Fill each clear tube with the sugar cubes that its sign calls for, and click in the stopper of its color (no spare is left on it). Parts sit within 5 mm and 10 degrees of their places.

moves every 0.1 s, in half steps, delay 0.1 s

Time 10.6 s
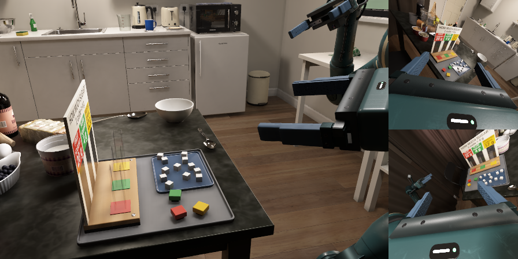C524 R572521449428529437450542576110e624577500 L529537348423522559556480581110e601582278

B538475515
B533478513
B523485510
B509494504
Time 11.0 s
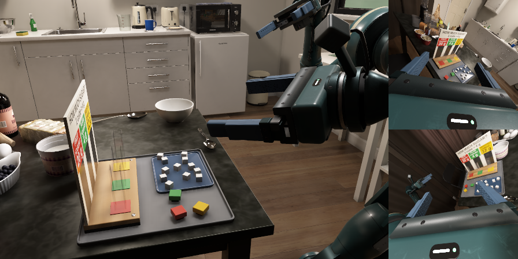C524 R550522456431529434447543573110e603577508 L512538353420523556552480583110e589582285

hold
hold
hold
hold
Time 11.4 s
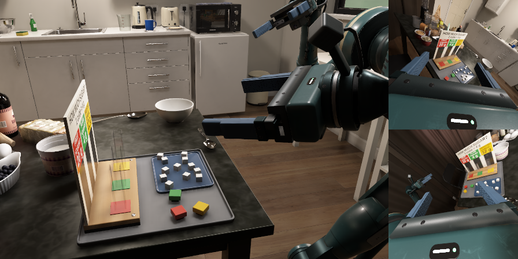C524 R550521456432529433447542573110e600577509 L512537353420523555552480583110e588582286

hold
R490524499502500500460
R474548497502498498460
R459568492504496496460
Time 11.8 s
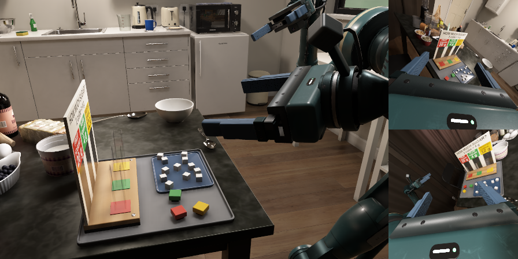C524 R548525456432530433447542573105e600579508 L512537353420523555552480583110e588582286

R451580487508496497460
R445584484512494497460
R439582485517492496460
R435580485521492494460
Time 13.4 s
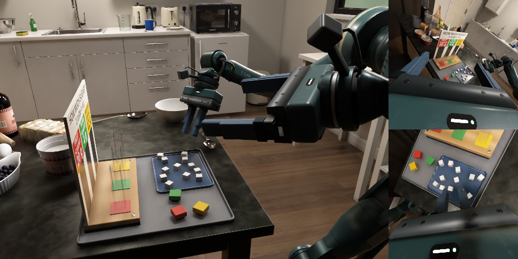C524 R495593441469584455423505563023e575577499 L511538353420523555552480583110e588582286

R475546489521492494500
R488528495510496497500
R494512497
hold
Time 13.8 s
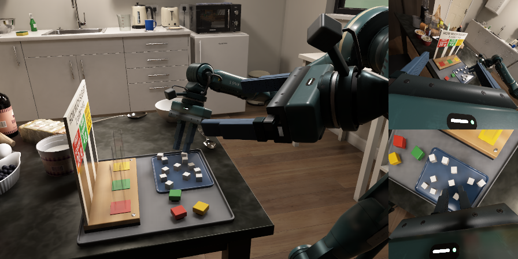C524 R490601439474590465419500559023e567576493 L511538353420523555552480583110e588582286

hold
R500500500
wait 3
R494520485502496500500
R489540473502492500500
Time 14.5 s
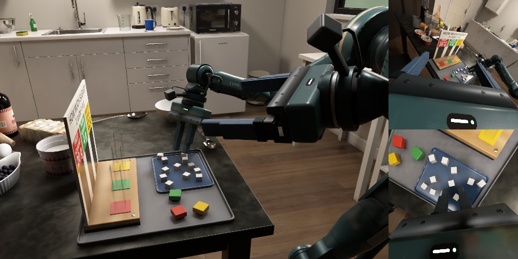C524 R490602439474590465419500559023e567577492 L511538353420523555552480583110e588582286

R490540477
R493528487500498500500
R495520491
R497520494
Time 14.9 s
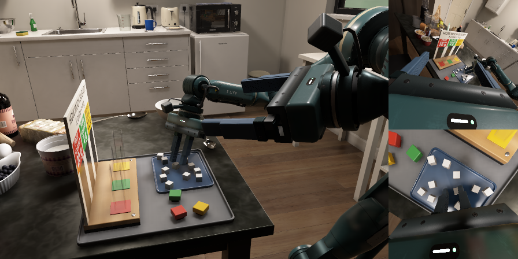C524 R488609434475590464417499556023e565578489 L512537353420523555552480583110e588582286

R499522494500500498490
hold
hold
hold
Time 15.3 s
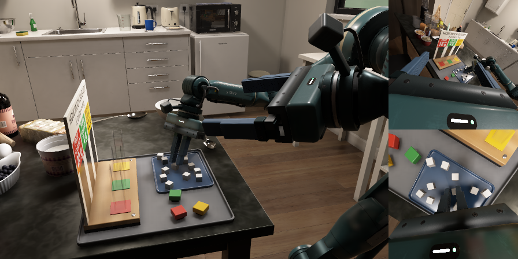C524 R487609434473590465417498556014e565578488 L512537353420523555552480583110e588582286

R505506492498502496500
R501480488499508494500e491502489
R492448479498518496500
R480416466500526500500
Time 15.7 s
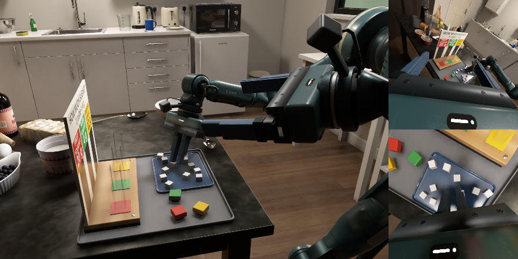C524 R487608433474590465419499559013e564579487 L511538353420523555552480583110e588582286

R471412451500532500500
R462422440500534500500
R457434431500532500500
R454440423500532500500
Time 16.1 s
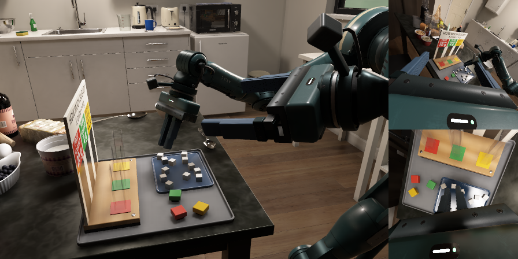C524 R481590423467590472434499575013e553573478 L511537353420523555552480583110e588582286

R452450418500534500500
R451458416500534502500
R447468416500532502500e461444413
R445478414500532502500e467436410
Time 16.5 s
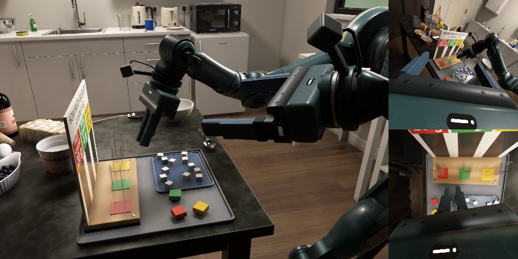C524 R469578403461590483458499591013e542564459 L511537353420523555552480583110e588582286

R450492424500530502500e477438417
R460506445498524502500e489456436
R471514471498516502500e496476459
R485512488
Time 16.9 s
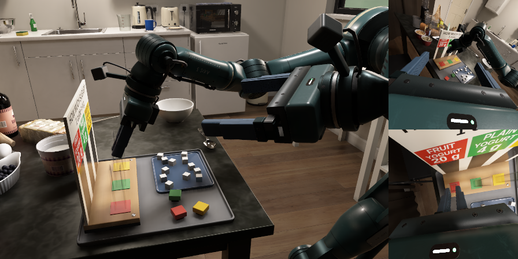C524 R459577389458590491477499597013e537551442 L511538353420523555552480583110e588582286

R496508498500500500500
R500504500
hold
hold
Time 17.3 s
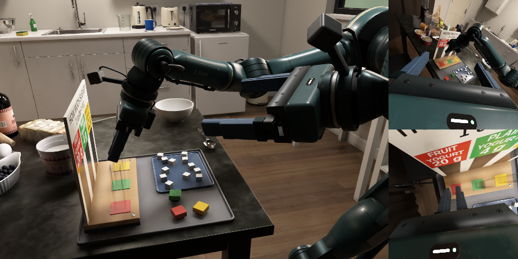C524 R458578388457590492478499598013e537550439 L511537353420523555552480583110e588582286

R513506513500492500510
R527510529500484500500
R540516544498476500500
R549520551498470500500
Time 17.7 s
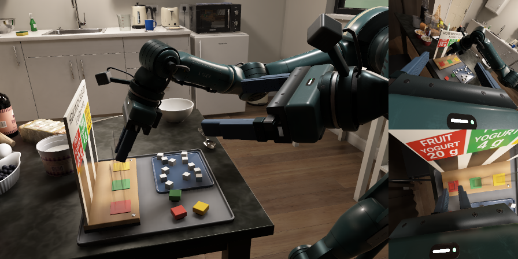C524 R462579392458590488470499596023e537554445 L511538353420523555552480583110e588582286

R553524554500468500500
R553526554500466500500
R551530554500466498500
R549534551500466498500
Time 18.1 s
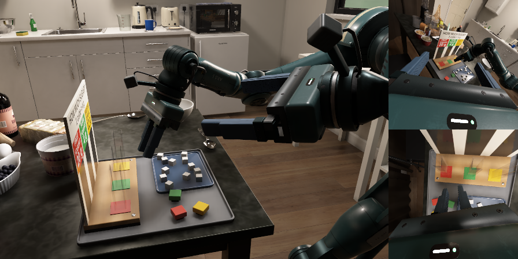C524 R472584402461590479451499587023e542564463 L511537353420523555552480583110e588582286

R547540547500468500500
R542550543500468500500
R533562530500466498500
R522568516500468498500
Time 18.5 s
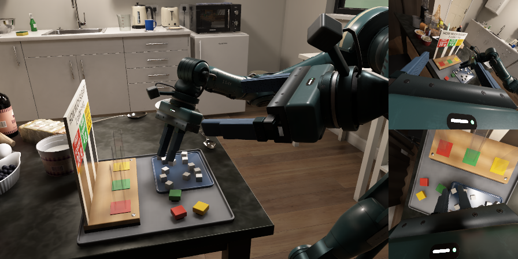C524 R483594414469590469429499570023e551570478 L512537353420523555552480583110e588582286

R510560505500474500500
R500544496500480500500e509518493
R497524494500490500500e503512490
R499512494
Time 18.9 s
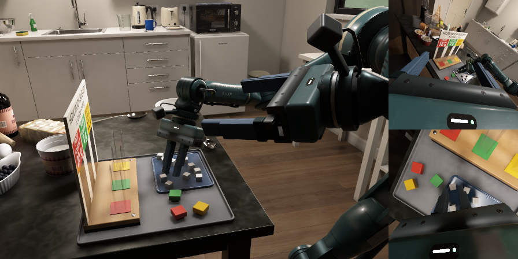C524 R485605414475590464418500557023e555574481 L511537353420523555552480583110e588582286

R498504498500500500500
hold
hold
hold
R497514494
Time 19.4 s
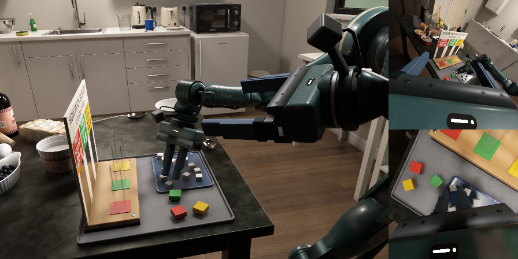C524 R485607414475590463417500556023e555574480 L511537353420523555552480583110e588582286

R493526489
R495526489
R497518494
R498508496
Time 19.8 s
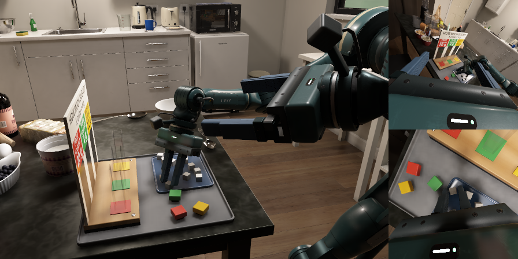C524 R484611412476590463417500556023e555576478 L511538353420523555552480583110e588582286

hold
hold
R500500500500498500490
hold
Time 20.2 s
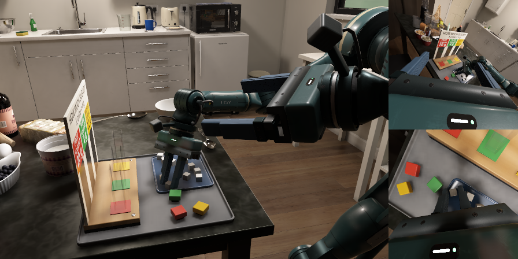C524 R484612411475590463417500556023e555576478 L511537353420523555552480583110e588582286

R500500500500500500500
hold
R498488500500504500500
R498468500500508500500
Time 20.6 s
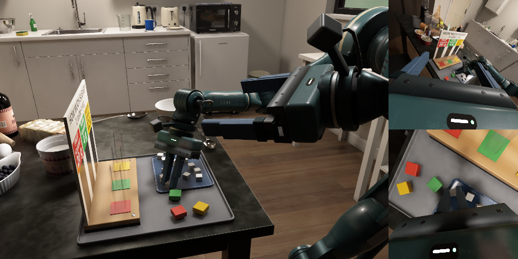C524 R484612411476590463417500555015e555576478 L511538353420523555552480583110e588582286

R492446495500514500500
R487430489500524500500
R480424480500532500500
R473424475500534500500
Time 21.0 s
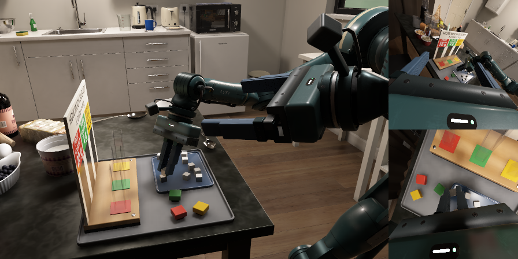C524 R481599410470590467426500567015e552572476 L511538353420523555552480583110e588582286

R467430468500534500500
R464436462500534500500
R458442457500534500500
R453448455500534500500
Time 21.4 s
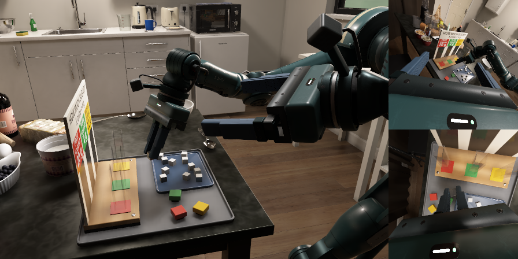C524 R474584402463590476445500584015e544565467 L511538353420523555552480583110e588582286

R449460450500534500500
R445472448500534502500
R451486454500530502500
R461504468500524502500
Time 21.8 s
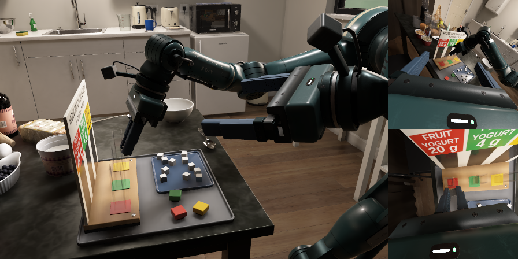C524 R462576391458590486469500595015e537554449 L511538353420523555552480583110e588582286

R474512483500516502500
R487512493
hold
R500504500
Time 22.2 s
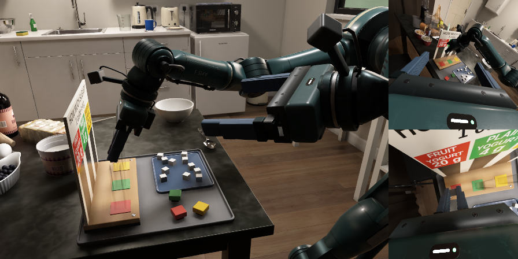C524 R458578388457590491478500598015e536550440 L511537353420523555552480583110e588582286

hold
hold
hold
R500510500
R500518500
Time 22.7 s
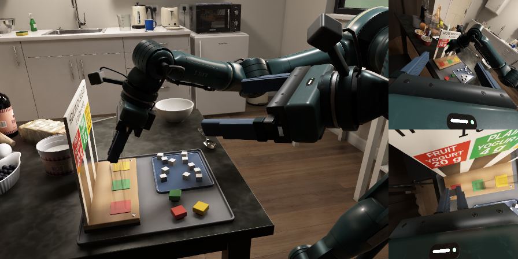C524 R458578388456589490478500597015e536550440 L511537353420523555552480583110e588582286

R500518500
R500510500
R500504500
R500502500500502500508
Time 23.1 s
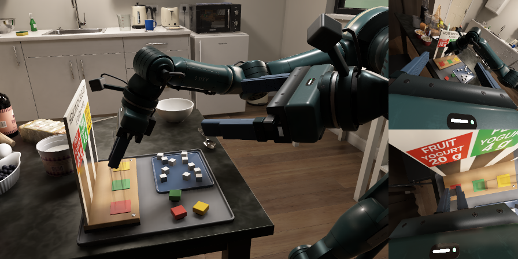C524 R458581388456589490478500597015e537552441 L511538353420523555552480583110e588582286

hold
hold
hold
R504498502500498500500
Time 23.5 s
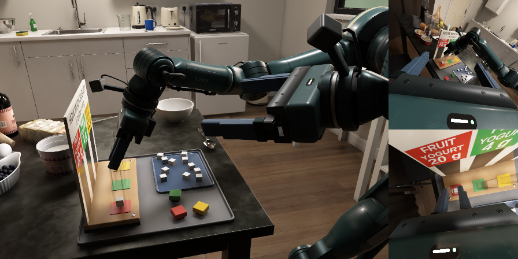C524 R458582388456589491479500598023e537552441 L511538353420523555552480583110e588582286

R517488512500494500500e504516521
R533480526500488498500
R547484549500482500500
R555496568500478500500
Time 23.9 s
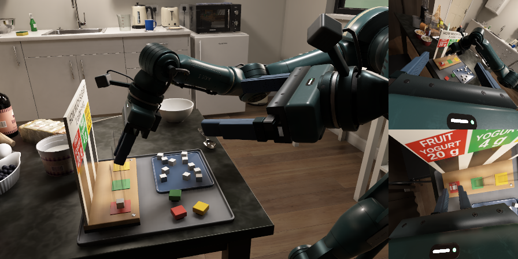C524 R462579391457590489474500597023e537555445 L511538353420523555552480583110e588582286

R554510580500478498500
R548520582500478498500
R544532581500476500500
R542538581500476500500
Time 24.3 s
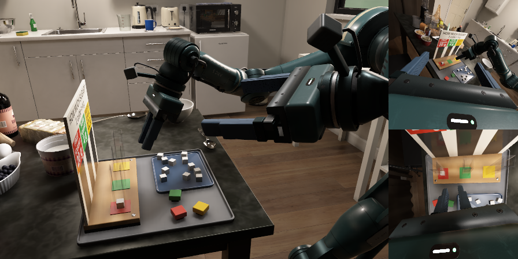C524 R473581407459590482459500591023e543563466 L511538353420523555552480583110e588582286

R536546578500476498500e550530576
R530554574500478498500e553528566
R521568565500478500500
R513574552500478500500
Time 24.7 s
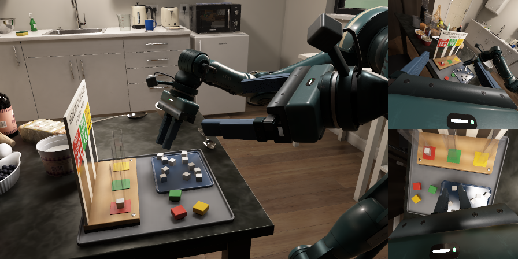C524 R481591424464590475443500582023e554570483 L511537353420523555552480583110e588582286

R503568528500482498500
R495552508500486500500
R494532497
R496514498
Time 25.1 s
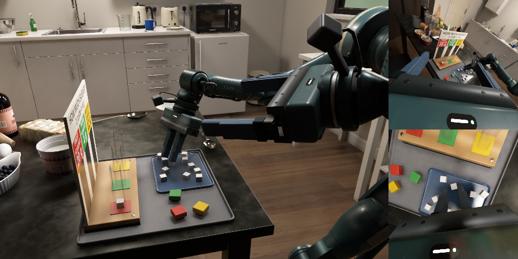C524 R482605431468590470432500573023e560573489 L511538353420523555552480583110e588582286

hold
R498500500
hold
hold
hold
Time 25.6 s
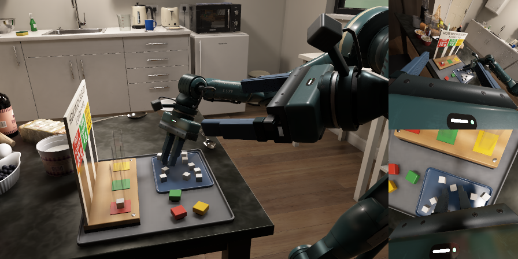C524 R481607430468589469432500573023e560574488 L511538353420523555552480583110e588582286

R494514495500498500500
R489526491502496498500
R491526491
R494516495500500500500
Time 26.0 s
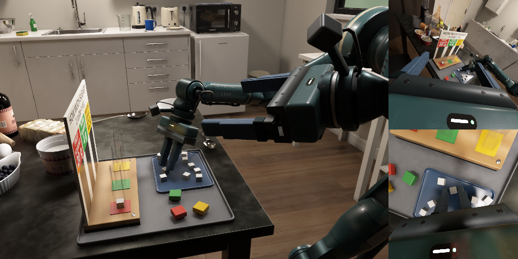C524 R480610429469590469430500572023e559574486 L511538353420523555552480583110e588582286

R498508498
hold
hold
R500500500500500500490
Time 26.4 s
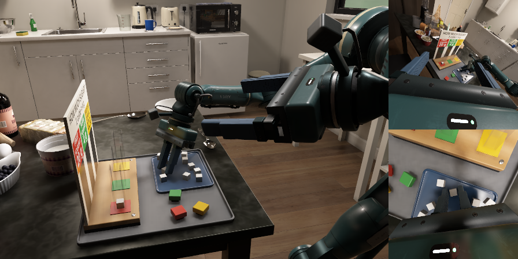C524 R479612429469590469430500572023e559575485 L511538353420523555552480583110e588582286

hold
hold
hold
R500496500
R498476498500504500500
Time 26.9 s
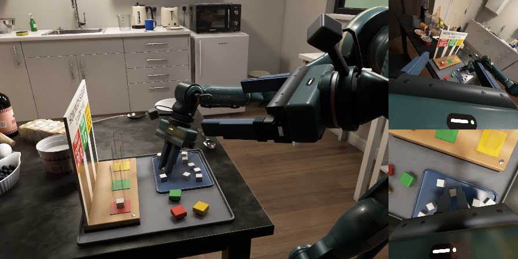C524 R479612429469590469430500572015e559575485 L511538353420523555552480583110e588582286

R495450493500510500500
R490428481500516500500
R484418466500520500500
R479420453500524500500
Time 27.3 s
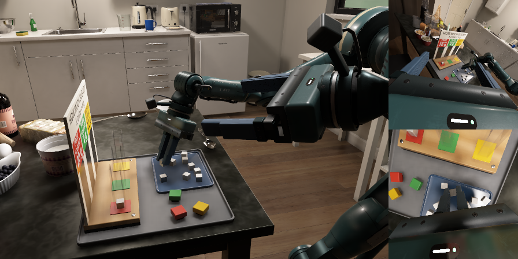C524 R478602427466590472436500577015e556572484 L511537353420523555552480583110e588582286

R474428445500524500500
R469436436500524500500e453472429
R465444430500524500500
R464452424500524500500
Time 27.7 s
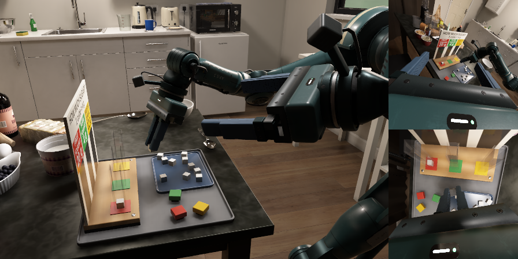C524 R473587417462590477448500586015e546565472 L511538353420523555552480583110e588582286

R462460422500524502500
R460470419500524502500
R458482421500524500500
R464498438500520500500
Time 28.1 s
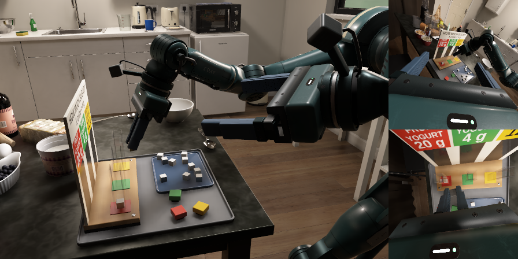C524 R464577398458590486467500595015e538556453 L511538353420523555552480583110e588582286

R472510461500514502500
R484514482
R493508493
hold
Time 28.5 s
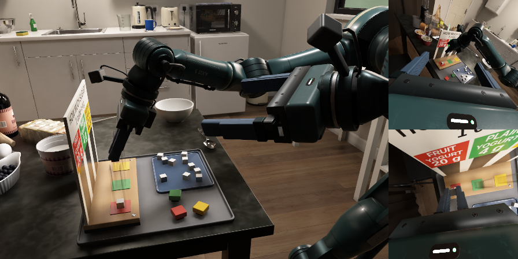C524 R458578388457590491478500598015e537550440 L511538353420523555552480583110e588582286

R498502500500500500500
hold
hold
hold
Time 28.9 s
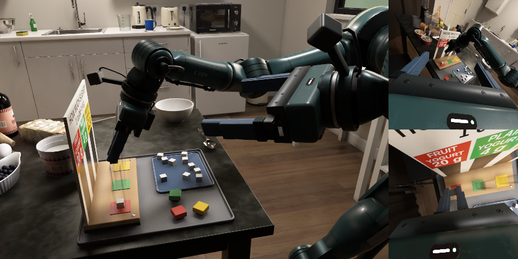C524 R458578388457590491478500598015e537550440 L511537353420523555552480583110e588582286

R502510502
R502518502
R500518502500502500500
R498512500
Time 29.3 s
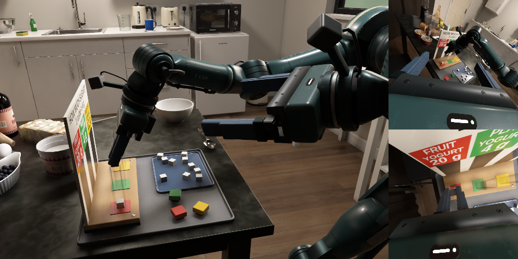C524 R458580388457590491478500598015e537551440 L511538353420523555552480583110e588582286

hold
R500502500500500500508
hold
hold
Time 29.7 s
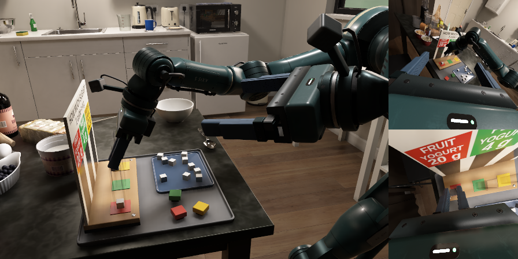C524 R458582388457590491479500598022e537552440 L511538353420523555552480583110e588582286

hold
R504498500500498500500
R521488510500496500500
R540480524500496500500
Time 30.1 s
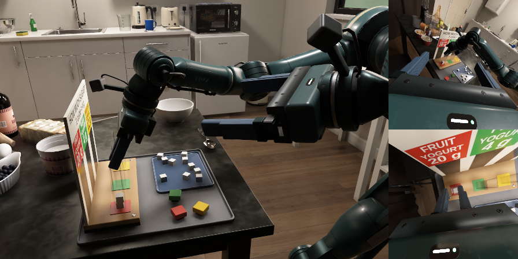C524 R459581388457590490478500598023e537552440 L511538353420523555552480583110e588582286

R555486546500494500500e513542568
R565502565500492500500
R566520575500490500500
R560534577500490498500
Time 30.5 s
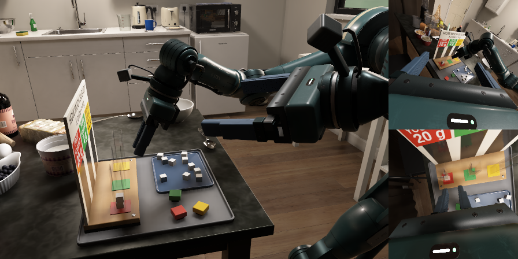C524 R471580400456589488473499596023e540560455 L511538353420523555552480583110e588582286

R550550576500492498500
R543562573500492498500
R529576563500490498500
R515582550500490500500
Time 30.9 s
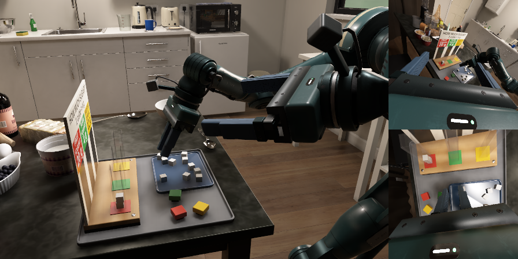C524 R481591416458589485466500594023e549570474 L511537353420523555552480583110e588582286

R501574528500494500500
R493556511500496500500
R492532501
R494514499
